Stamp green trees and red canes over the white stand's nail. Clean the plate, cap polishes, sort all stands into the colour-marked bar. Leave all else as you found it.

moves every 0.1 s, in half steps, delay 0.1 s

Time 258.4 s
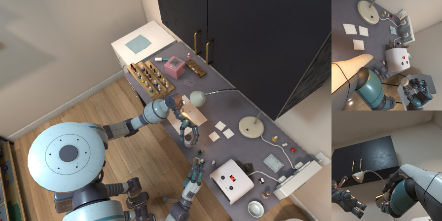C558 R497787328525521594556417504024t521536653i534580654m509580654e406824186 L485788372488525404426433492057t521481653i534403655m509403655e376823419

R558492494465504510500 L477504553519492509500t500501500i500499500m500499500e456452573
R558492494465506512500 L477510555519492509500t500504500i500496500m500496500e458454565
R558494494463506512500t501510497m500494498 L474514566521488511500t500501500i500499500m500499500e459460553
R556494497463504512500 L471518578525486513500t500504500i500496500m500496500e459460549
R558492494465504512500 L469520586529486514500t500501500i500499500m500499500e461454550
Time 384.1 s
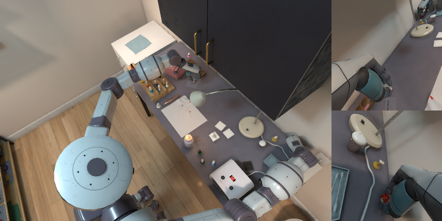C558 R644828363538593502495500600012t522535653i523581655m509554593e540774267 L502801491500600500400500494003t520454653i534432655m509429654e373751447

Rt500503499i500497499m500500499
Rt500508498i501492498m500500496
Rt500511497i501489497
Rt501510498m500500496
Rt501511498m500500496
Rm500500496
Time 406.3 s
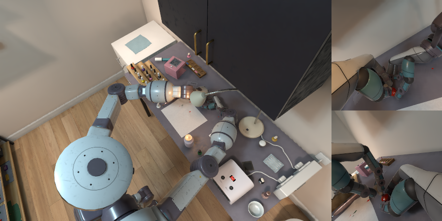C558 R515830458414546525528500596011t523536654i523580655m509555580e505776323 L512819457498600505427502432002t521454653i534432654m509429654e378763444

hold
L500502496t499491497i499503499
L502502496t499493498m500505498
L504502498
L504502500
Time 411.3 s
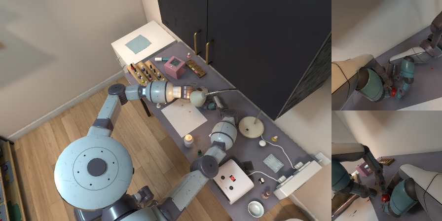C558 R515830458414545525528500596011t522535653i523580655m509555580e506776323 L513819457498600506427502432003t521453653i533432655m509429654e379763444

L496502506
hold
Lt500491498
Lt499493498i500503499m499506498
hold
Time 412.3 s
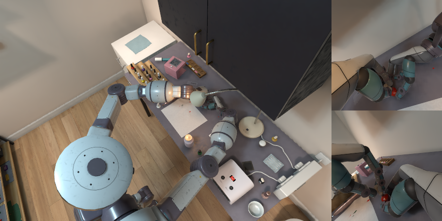C558 R515830458414545525528500596011t522536653i523580655m509555580e506776323 L512819458498600505427502432003t521454653i534432654m509429654e378763444

L500506500
hold
L500504500
L498502500
L498502500
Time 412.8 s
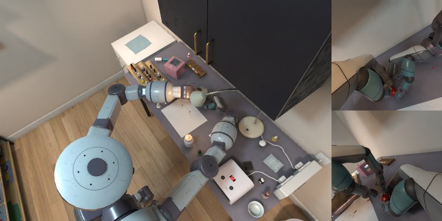C558 R515830458414545525528500596011t522536653i523580655m509555580e505776323 L512820458498600505427502432003t521454653i534432654m509429654e378764444

L500502500
hold
L502504500
hold
hold
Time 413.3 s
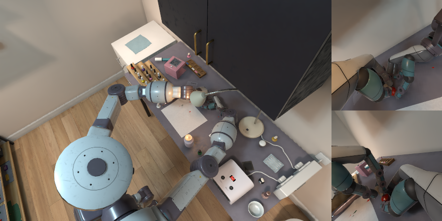C558 R515830458414546525528500596011t522536653i523580655m509555580e505776323 L512821458498600506427503432003t520454653i534433654m509429654e378764444

L500502502t500490497i499503499m500506497
Lt500489497
Lt500488497m500507497
hold
Li499504499
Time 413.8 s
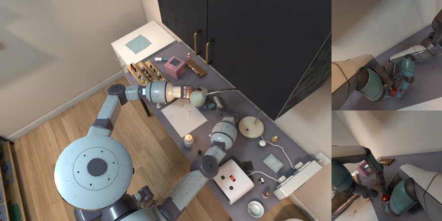C558 R515830458414546525528500596011t522536653i523580655m509555580e505776323 L512820458498600505427503432002t520454653i534433654m509429654e378764444

L500504502498500498500
L500504502492500496500
L498504504490500497500
L500504502
L500504500498500500500
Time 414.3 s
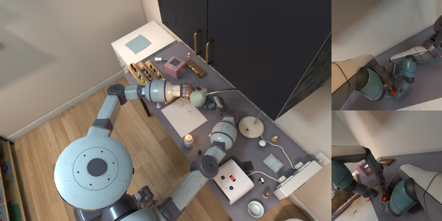C558 R515830458415546525528500596011t522536653i523580655m509555580e505776323 L512820458500600501427501431002t520454654i534433655m509429654e377764444

hold
hold
L500504500500512500500t501485495i498505498m499508496
L500504500500542500500t501484494m499509496
L498504502498566500500
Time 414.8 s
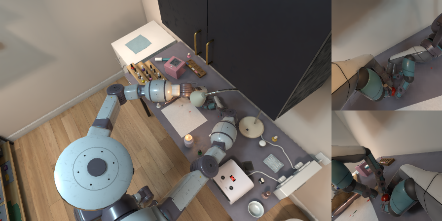C558 R515830458414545525528500596011t522536653i523580655m509555580e505776323 L512821458500600501419500441002t521453653i533433655m508429654e375763444

L498504502498576500500i499506497
L498504504498578500500
L498504504498580498500
L500502504498580498500
L500504504498580498500
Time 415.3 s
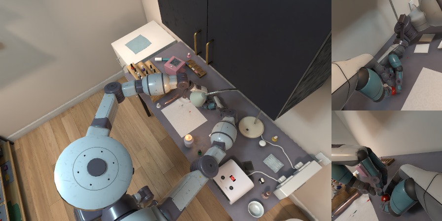C558 R515830458415546525528500596011t522536653i523580655m509555580e506776323 L512821459500600501400499507002t521453653i534432654m508429654e375760445

L502504504498578500500
Rm500500499 L502504504498578500500
Rt499508498i501491498 L502504504498580500500
Rt499507498i501492498 L502504504500580502500
L504504502500580502500
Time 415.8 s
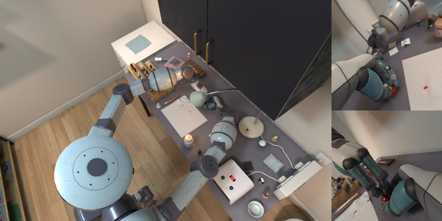C558 R515830458415546525528500596011t522537653i523580655m509555579e506776323 L512821459501600500429500571002t521453653i534432654m508429654e392763443

Rt500509498i502489498 L504504502500578502500
Ri502490498m500501499 L504504504500578502500
Rt499506498i501492498 L504504504500580504500
L504504502502580504500
Rt499507498i501490497 L506502502502580504500
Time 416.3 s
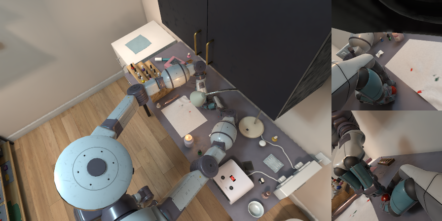C558 R515830458414545525528500596011t522537653i523581655m509556579e505776323 L512821460501600499493501600002t521453653i534432654m508429654e418761437

Rt500510498i502488497 L504504502502578504500t499486495
Rt500511498i502487497 L504504500502578502500
Rt500512497i502486496 L504504500504580502500
Rt501513497i503484496 L504502500504562504500
L502502502502532504500
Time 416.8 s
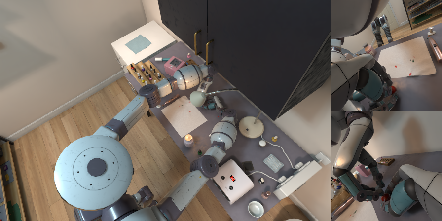C558 R515830458414545525528500596010t522538653i523580655m509556579e505776323 L513821460501600499553500585002t521453653i534432654m508429654e434756431

hold
L500502502
hold
L500500500500500500500
hold
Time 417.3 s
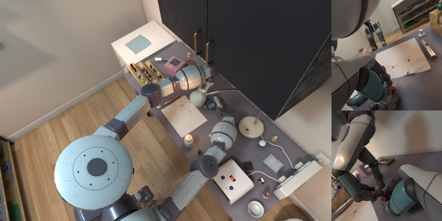C558 R515830458414545525528500596010t522538653i524580655m509556579e505776323 L513821460500600499559501580002t521453653i534432654m508429654e437753430

hold
hold
L500500500
hold
hold
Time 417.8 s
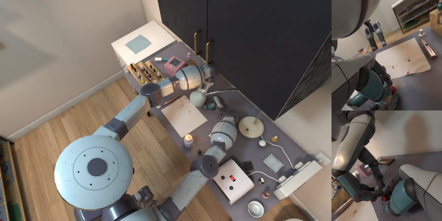C558 R515830458414545525528500596010t522537653i524580655m509556579e505776323 L513821460500600499559501580002t521453653i534432654m508429654e437753430

hold
Rt500511497i501487496 Lt499490497i499505499m500506497
Rt500507498i500491497 Lt500497499i500501499m500502499
Rt500505499i500492498 Lt500501500i500499500m500499500
Rm500500501
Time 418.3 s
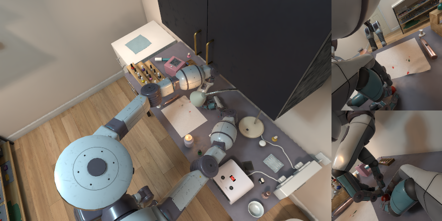C558 R515830458414545525528500596011t522537653i523580655m509556579e505776323 L513821460500600499559501580004t521454653i534431654m508428654e437753430

Lt500501500i500499500m500499500
Ri501492498 Li500499500m500499500
Lt500503500i500497500m500497500
Lt500505500i500493500m500494500
Lt500505500i499492500m500494500
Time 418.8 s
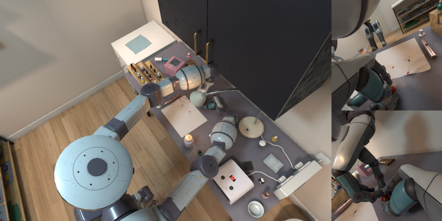C558 R515830458414545525528500596011t522536654i523580655m509556579e506776323 L513821460500600499560501580011t521457653i534427654m508424654e437753430

Li499495500m501496500
L500500500500492500500i500499500m501500500
L500502500502460500500t501501500m500503500
L498504502502428500500
L496502504500412500500e424524533
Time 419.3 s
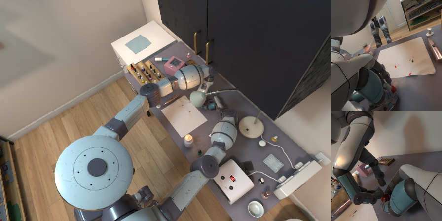C558 R515830458414545525528500596012t523536654i523580655m509556579e506776323 L513821460500600501536499593017t521460653i534423654m509423654e432755432

L494500502498410498500
L496500500498408498500
L496500498498408498500e382526533
L496498498498408496500
L496498496498410496500
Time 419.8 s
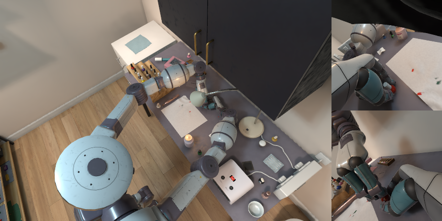C558 R515830458414546525528500596012t523536654i523580655m509556579e506776323 L512822460498600501464498593017t522461653i534423654m509423654e411761439

L496500496498410496500
L498500496500410496500e389498515
L498500496500414496500
L498500496500418494500
L500502494500424496500
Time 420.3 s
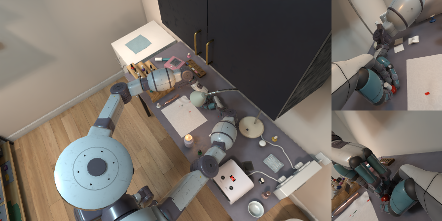C558 R515830458414546525528500596012t522536654i523580655m509556579e506776323 L512822459498600500405498532017t522461653i534423654m509423654e380761445

L500500494500426496500e452506499
L502500494500426496500e465536488
L502500496502424498500e481564477
L502500498502422498500e500580468
L504502498502418500500
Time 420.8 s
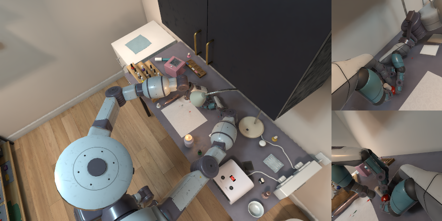C558 R515830458414546525528500596012t522536654i523580655m509556579e506776323 L512822458500600499406499465017t522461653i534423654m509423654e373772441

L504502498502418500500
L504498498504444500500
hold
hold
Lt500499500
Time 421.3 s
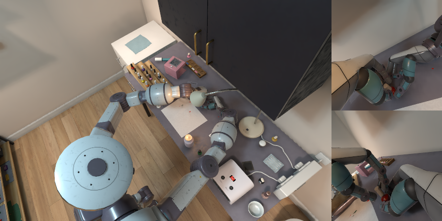C558 R515830458414545525528500596012t522536654i523580655m509556579e505776323 L512822458500600500427500431017t522461653i534423654m509423654e377778438

Lt500496500i500504500m500504500
hold
Lt500496500i500504500m500504500
Lt500496500i500504500m500504500
Lt500496500i500504500m500504500
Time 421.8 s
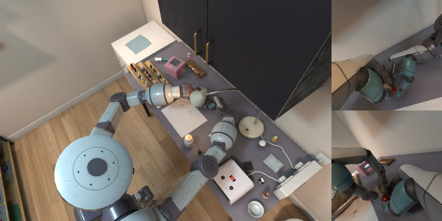C558 R515830458414545525528500596012t522536654i523580655m509556579e506776323 L512822458500600500427500431008t522456653i534428654m509428654e378778438

Lt500501500i500504500m500504500
Li500505500m500499500
Lt500496499i499501500m500501499
Lt501489497i499502499m500503498
Lt501485496i499503498m500506498
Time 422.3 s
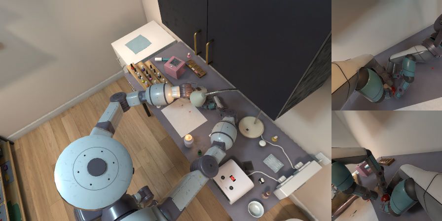C558 R515830458414545525528500596012t523536654i523580655m509556579e506776323 L512822458500600500427500431005t522455653i534431655m509429654e378778438

Lt501488497
Li499505498
hold
hold
L500502502500514500500
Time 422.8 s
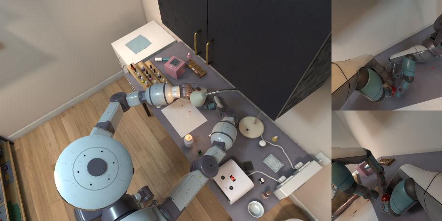C558 R515830458414545525528500596012t523536654i523580655m509556579e505776323 L512822458500600500427500431003t522454653i534431654m509430655e378778438

L500504502500544500500
L498504502498568500500t500488496m499506497
L498504502498578500500t501486495i498506498m499507497
L498504502498578500500t501484494m500508496
L498504502498578498500t501485495i498507498
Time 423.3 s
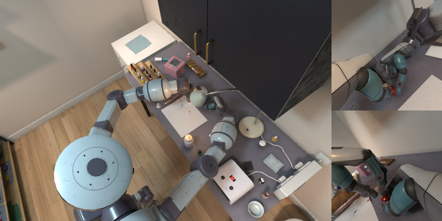C558 R515830458415546525528500596012t522536654i523580655m509556579e505776323 L512822458499600501404499474003t522454653i534431654m508430654e374774440

L500504504498578498500i499507497
L500504504498580498500
L500504502498580500500
L500504502498578500500
Rt499508498i501494499 L502504502498578502500
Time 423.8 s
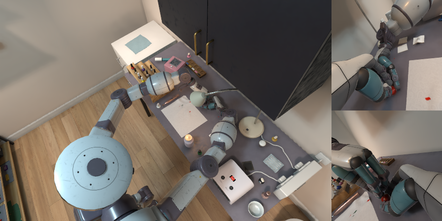C558 R515830458414546525528500596012t522536654i523580655m509556579e506776323 L512822459500600501410500543002t523454653i534431654m509430654e381772441

L502506502500580502500
L502506502500580502500
Ri501493498 L502504502500580502500
Rt500508498i501491498 L502504502500578504500
Rt500510497i501489497 L502506500500578504500
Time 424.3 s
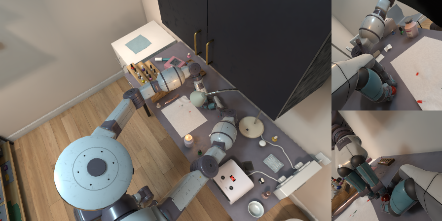C558 R515830458414545525528500596011t522536654i523580655m509556579e505776323 L512822459502600500466500594002t523454653i534431654m509430654e409769437

Rt500512497i502488497m500500499 L502504500500580504500
Rt500508498i501492498 L502504500502580504500
Rt500507498i501493498 L502504502502580504500
Rm500500501 L502506500502578504500
L502504500502578504500
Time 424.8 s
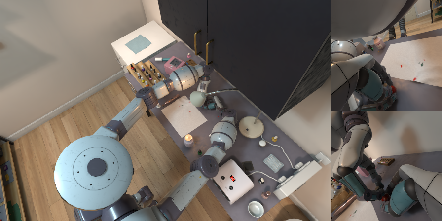C558 R515830458414545525528500596011t522537653i523580655m509556579e505776323 L512822459501600499530500595002t523454653i534431654m509430654e427763432

L500504500502560504500
hold
Ri501492498
Rt500509498i501490498
Rt500507499i501493499m500500499 L500500500500500500500
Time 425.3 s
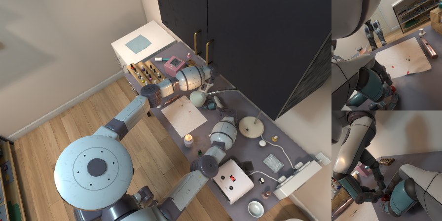C558 R515830458414545525528500596011t522537653i523580655m509556580e505776323 L513822459500600500559500581002t523454653i534431654m509430654e436755430

Lt499485495i498506498m499508497
hold
Rm500500501
L500502500
Lt500492498i499504499m500504498
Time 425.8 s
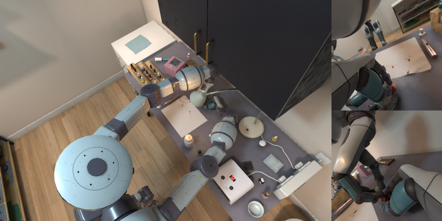C558 R515830458414546525528500596011t522536654i523580655m509556579e506776323 L513822459500600500559500581003t522453653i534431654m509430654e436755430

Lt500499500i500501500m500501500
Lt500501500i500499500m500499500
hold
Li500499500m500499500
Lt500501500i500498500m500498500
